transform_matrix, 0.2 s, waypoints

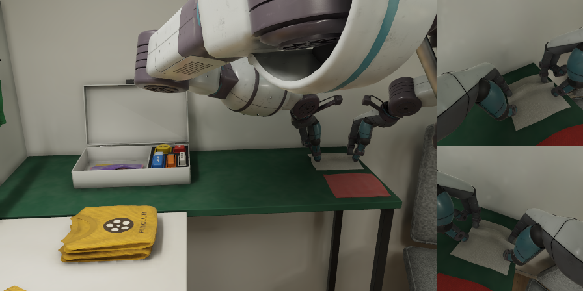R 593 -434 31, 10 25 -96, 91 -41 -1, 13, tips 21 35 153, 23 82 155, 9 54 92. L 644 -320 31, -13 -25 -96, -91 41 2, 13, tips 21 -34 153, 23 -80 155, 8 -54 92. Base. Camera -345 500 519, 84 -41 -35, -44 -90 -1
right matrix: 0.400 0.911 0.103 0.593 0.875 -0.413 0.254 -0.434 0.274 -0.012 -0.962 0.031; gripper: 0.013; thumb: 0.021 0.035 0.153; index: 0.023 0.082 0.155; middle: 0.009 0.054 0.092
left matrix: -0.389 -0.912 -0.131 0.644 -0.878 0.410 -0.246 -0.320 0.278 0.020 -0.960 0.031; gripper: 0.013; thumb: 0.021 -0.034 0.153; index: 0.023 -0.080 0.155; middle: 0.008 -0.054 0.092
base: 0.000 0.000 0.000

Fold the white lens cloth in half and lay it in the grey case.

right matrix: 0.400 0.911 0.103 0.594 0.875 -0.413 0.255 -0.434 0.274 -0.012 -0.962 0.028; gripper: 0.010; thumb: 0.022 0.039 0.152; index: 0.023 0.079 0.154; middle: 0.009 0.054 0.093
left matrix: -0.389 -0.912 -0.131 0.645 -0.879 0.410 -0.245 -0.320 0.277 0.020 -0.961 0.028; gripper: 0.012; thumb: 0.021 -0.036 0.153; index: 0.023 -0.081 0.155; middle: 0.008 -0.055 0.093
